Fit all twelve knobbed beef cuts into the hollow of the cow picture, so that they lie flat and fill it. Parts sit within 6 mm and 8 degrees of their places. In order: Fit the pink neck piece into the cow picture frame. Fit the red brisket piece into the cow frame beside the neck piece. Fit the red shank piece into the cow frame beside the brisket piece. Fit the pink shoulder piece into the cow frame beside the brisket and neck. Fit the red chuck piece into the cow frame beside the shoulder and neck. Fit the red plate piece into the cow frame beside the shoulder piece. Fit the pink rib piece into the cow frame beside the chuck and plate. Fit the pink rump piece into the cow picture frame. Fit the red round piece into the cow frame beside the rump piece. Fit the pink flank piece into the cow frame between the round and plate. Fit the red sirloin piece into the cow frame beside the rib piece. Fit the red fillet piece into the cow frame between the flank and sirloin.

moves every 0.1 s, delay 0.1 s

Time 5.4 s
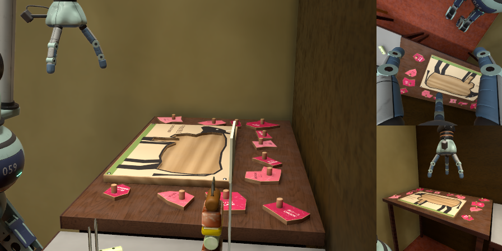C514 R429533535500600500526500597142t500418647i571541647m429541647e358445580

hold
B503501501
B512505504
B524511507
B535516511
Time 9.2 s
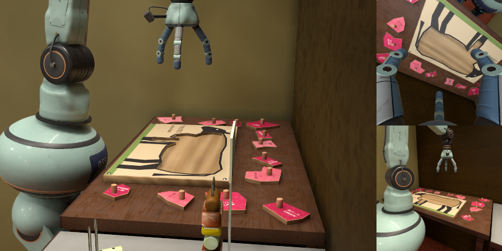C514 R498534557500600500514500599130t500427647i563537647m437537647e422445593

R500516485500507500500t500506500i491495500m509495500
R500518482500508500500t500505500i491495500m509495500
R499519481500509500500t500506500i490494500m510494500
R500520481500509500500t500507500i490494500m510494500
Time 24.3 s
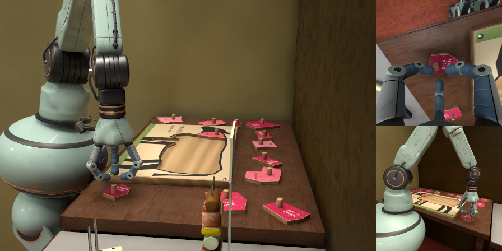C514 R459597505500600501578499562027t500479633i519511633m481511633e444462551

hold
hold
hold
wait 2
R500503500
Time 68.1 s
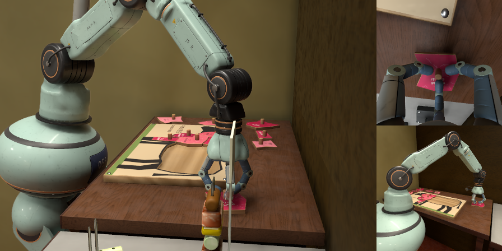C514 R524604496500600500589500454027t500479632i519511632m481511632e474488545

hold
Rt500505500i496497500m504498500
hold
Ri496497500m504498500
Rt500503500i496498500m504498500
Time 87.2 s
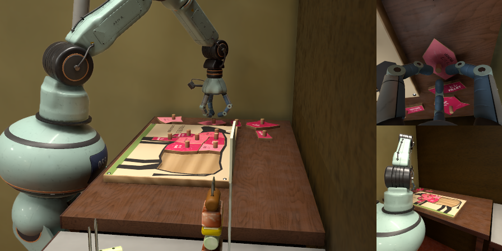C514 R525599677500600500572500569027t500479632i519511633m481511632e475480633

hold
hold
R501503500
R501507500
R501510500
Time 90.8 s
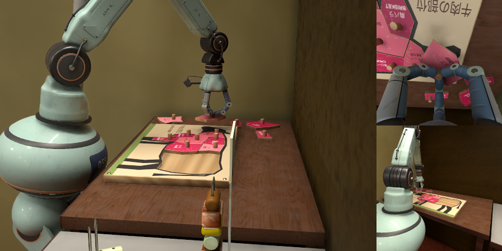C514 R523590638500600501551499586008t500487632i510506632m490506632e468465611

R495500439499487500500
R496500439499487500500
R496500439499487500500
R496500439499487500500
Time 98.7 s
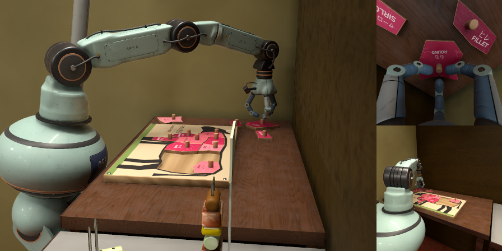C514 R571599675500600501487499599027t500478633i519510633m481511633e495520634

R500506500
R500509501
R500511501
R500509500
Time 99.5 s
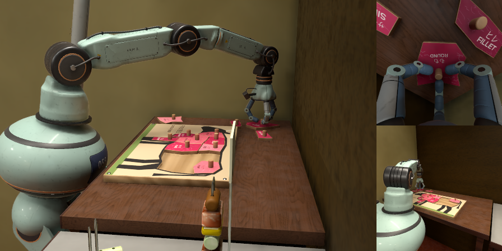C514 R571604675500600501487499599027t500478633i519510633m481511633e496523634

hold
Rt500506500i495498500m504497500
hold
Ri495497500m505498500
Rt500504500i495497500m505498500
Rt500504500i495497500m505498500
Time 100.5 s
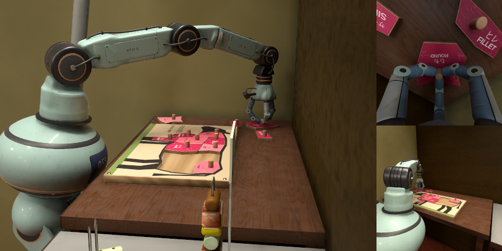C514 R571604675500600501487499599011t500486633i511506634m489507634e496523634

Rt500515488i481489481m519489482
R500499500t500514490i482490483m518490484
R500495500
R500490499
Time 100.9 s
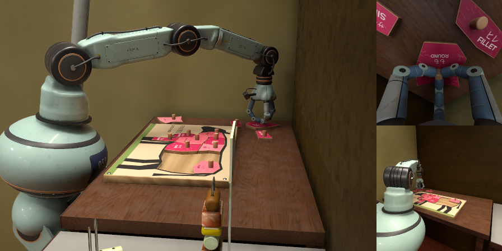C514 R571604675500600501487499599008t500487632i510506632m489506632e496523634

R498484497500501500500
R495479492500502500500
R489476480500504500500
R482477468500505501500
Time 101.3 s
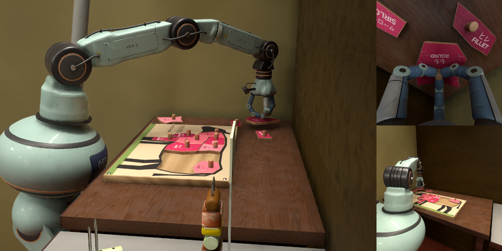C514 R570598674500600501488499599008t500487632i510506632m489506632e495516633

R475481457500507501500
R470487450500509501500
R468493446499510501500
R468498446499510502500
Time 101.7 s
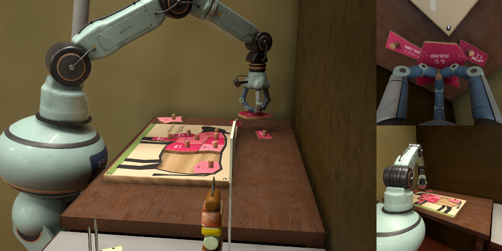C514 R560590656500600502499498600008t500487632i510506632m489506632e488491622

R469501447499510502500
R469501447499510502500
R469500446499510502500
R469500446499510501500
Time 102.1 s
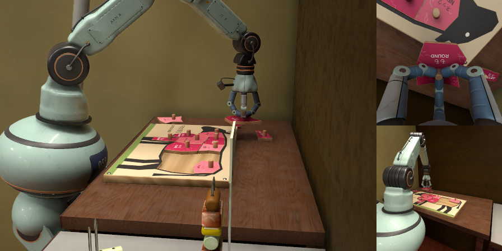C514 R547590633499600501514499599008t500487632i510506632m489506632e480476609

R469500447499509501500
R469500447499509502500
R470500446499510502500
R470500446499510501500
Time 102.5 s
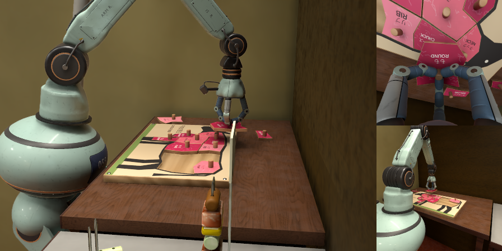C514 R533590609498600501529500596008t500487632i510506632m489506632e472466598

R470499447499510501500
R469499447499510502500
R470500447499510502500
R470501446499510501500
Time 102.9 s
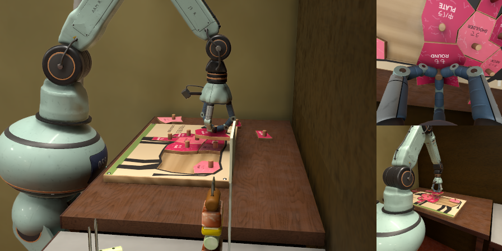C514 R520590585497600501543500590008t500487632i510506632m489506632e464461589

R470502446499510501500
R470504447499510501500
R472506450498509501500i482488483
R474509454498508502500
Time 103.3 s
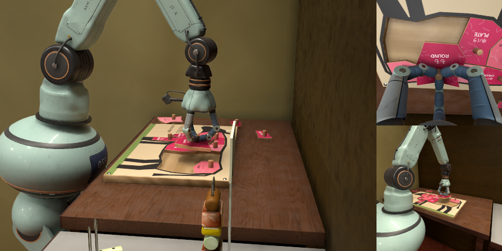C514 R507591561496600502556501583008t500487632i510506632m489506632e459459580

R482510466499506501500
R488510477499504501500
R494508489
R499505496
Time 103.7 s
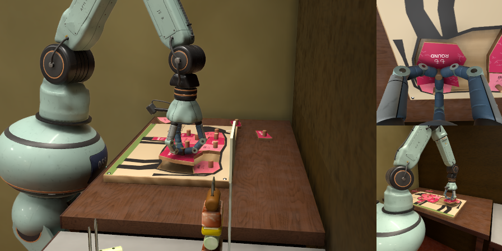C514 R498595546495600501564503577008t500487632i510506632m489506632e459460572

hold
R500501500
hold
hold
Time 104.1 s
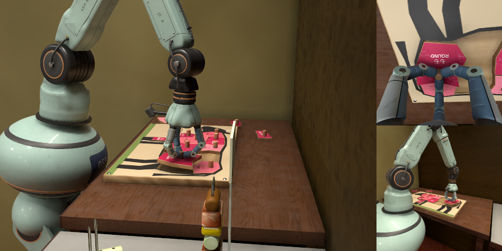C514 R498596545494600500564503577008t500487632i510506632m489506632e460461571

hold
R500501500501499500500
R499503500502497499500
R499505500
R500505500
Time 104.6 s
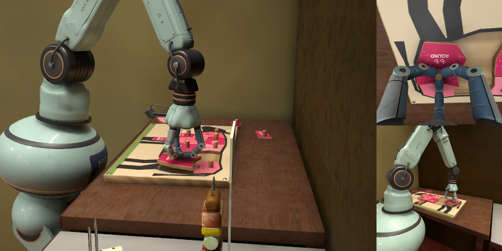C514 R497597545495600502563502578008t500487632i510506632m489506632e460461571

R502503500
R503502499
R502503499500499499500
R500504499499499497500
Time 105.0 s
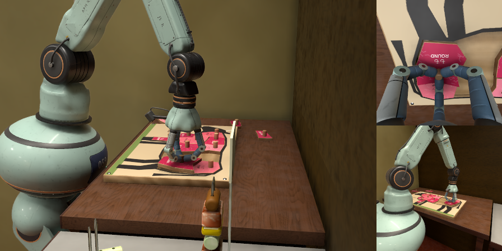C514 R498599545495600502562502578008t500487632i510506632m489506632e462462570

R499504498499500496500
R498505498499500497500
hold
hold
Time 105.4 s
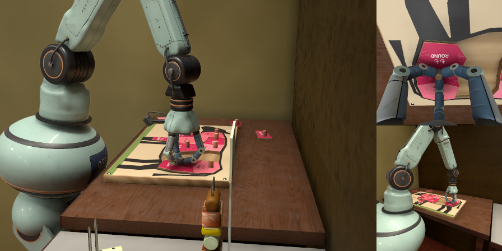C514 R498601544500600501561500579008t500487632i510506632m489506632e462463569

hold
Rt500507495i490493492m510494493
Rt500500501i499500500m501500500
Rt500498500i502501500m498501500
Rt500496500i504502500m496502500
Rt500492500i508505500m493504500
Rt500492500i508505500m493504500
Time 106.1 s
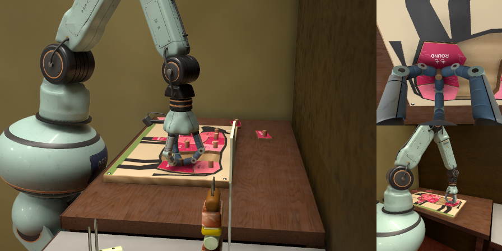C514 R497601544500600500561500579013t500485632i512507633m488507632e461463569

Rt500496500i505503500m495503500
Rm498501500
R500498500t500501500
R500495500
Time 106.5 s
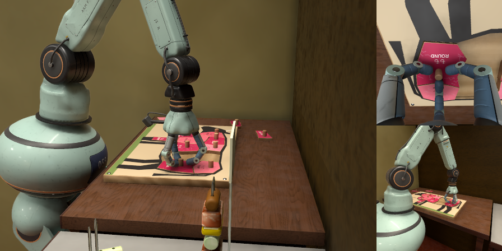C514 R497601544500600500561500579027t500478632i519511633m481511632e461463569

R500490502
R500485506
R499483516
R498483529
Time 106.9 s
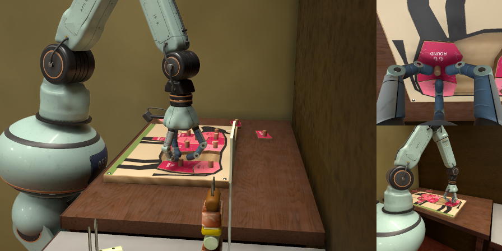C514 R498597545500600500562500579027t500479632i519511633m481511632e459460572

R497485543
R496489554
R496493560
R496497562
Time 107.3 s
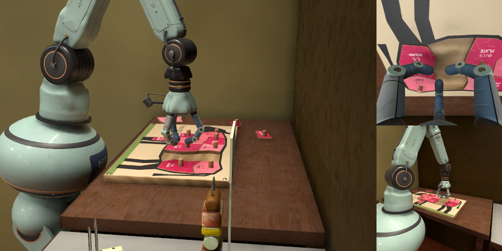C514 R496591563500600500561500579027t500479632i519511633m481511632e452455582

R496500561
R496501561
R496501561
R497500562
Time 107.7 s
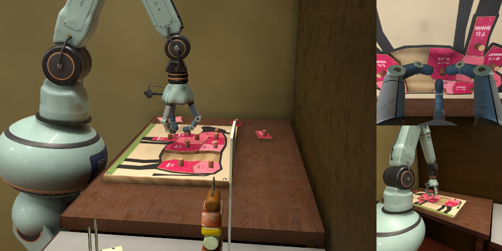C514 R494590590500600499561501579027t500479632i519511633m481511632e449452591

R497500563502500500500
R496500562
R496501562
R497501563
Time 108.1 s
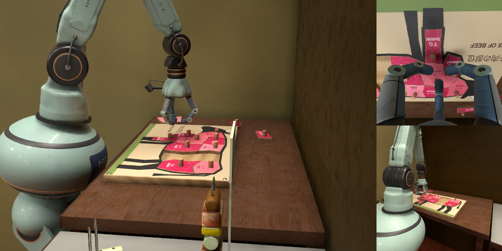C514 R493590617500600500562500579027t500479632i519511633m481511632e449453599

R497500564
R497500563
R497501563
R497501563
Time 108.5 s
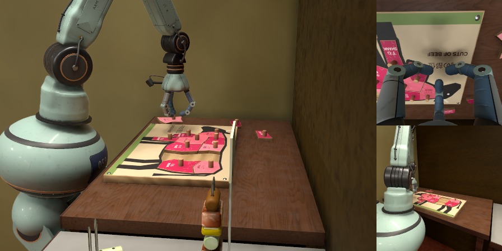C514 R491590644500600500561500579027t500479632i519511633m481511632e452455611

R497502563
R497504564
R497508560
R497511557
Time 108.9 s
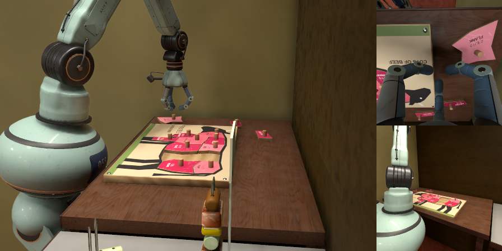C514 R489590671500600500561500579027t500479632i519511633m481511632e455461625

R497513548
R498515534
R499513519
R500509508
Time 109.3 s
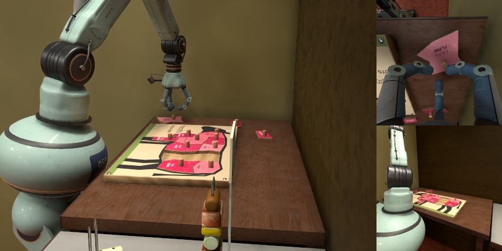C514 R487596692500600500562500579027t500479632i519511633m481511632e457470639

R500505503
hold
hold
hold
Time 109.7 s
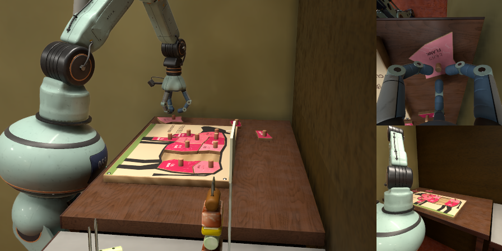C514 R487598694500600501561500579027t500479632i519511633m481511632e458472641

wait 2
R500503499
R500507499
R499510500
R499511500
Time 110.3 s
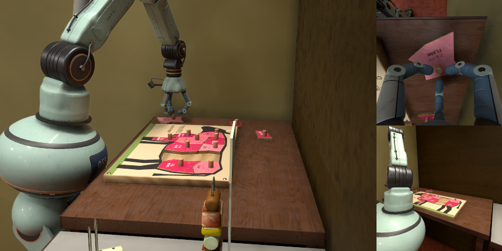C514 R487600694500600501561499579027t500479632i519511633m481511632e458472641

R500509500
R500506500
R500503500
hold
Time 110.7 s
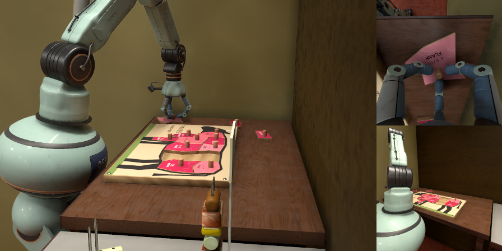C514 R487604694500600501562499579027t500479632i519511633m481511632e459474643

hold
Rt500505500i496497500m504498500
hold
Ri496497500m504498500
Rt500504500i495498500m504498500
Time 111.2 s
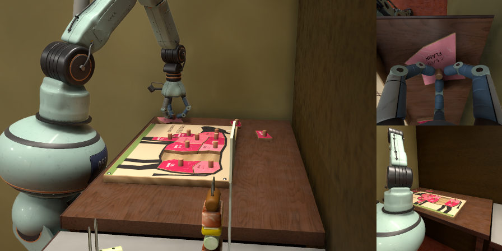C514 R487604694500600501561499579019t500483632i516509633m484509632e460474643

Ri496498500m504498500
Rt500504500i495498500m504498500
Rt500499500i496497500m504498500
Ri500500499m504498500
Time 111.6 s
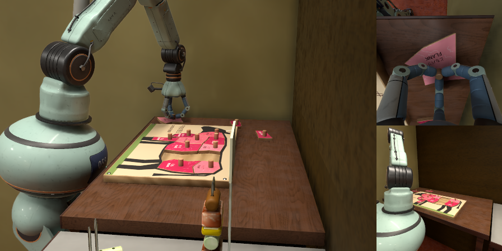C514 R487604694500600501561499579011t500486633i511507633m488507633e459474643

Rt500505496i493496494m507496495
Rt500512492i486492488m513492489
R500499500t500513492i485492488m513492488
R500495500t500510494i487492490m511493490
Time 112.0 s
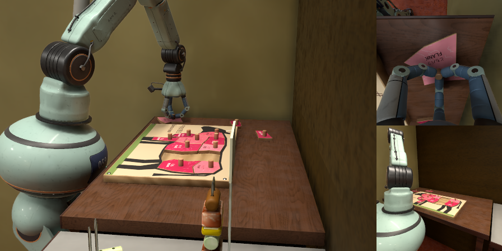C514 R487604694500600501561499579009t500486632i510506632m490506632e460474643

R500491499m512493490
R500485496
R501479491500501500500
R501477478499502500500t500511493i486491488m513492488
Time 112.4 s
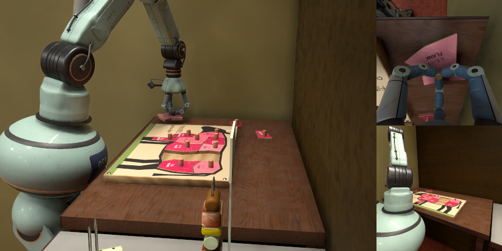C514 R487599693500600501562499579008t500487632i510506632m490506632e458472641

R502479465499503500500t500513491i484490486m515491486
R504483452499504500500t500514490i482489484m517490484
R505488444498505501500
R505494440498505501500
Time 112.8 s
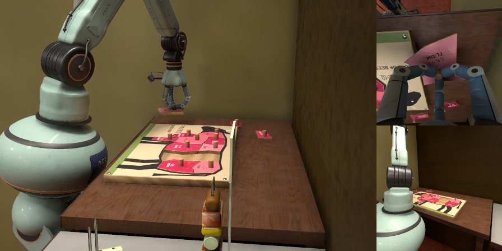C514 R489591675500600500566500576008t500487632i510506632m490506632e455463630

R504498440498505500500
R504500439498505500500
R505500439498505500500
R505500439497505500500
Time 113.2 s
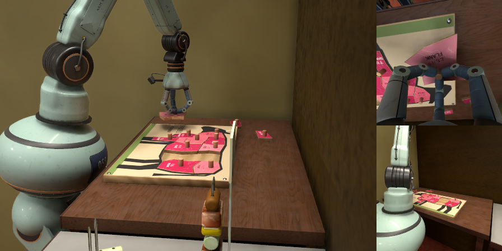C514 R491590649499600499571502570008t500487632i510506632m490506632e453457615

R505500439497505500500
R505500439497505500500
R505500439498505500500i483488485m517489484
R505500439498505500500
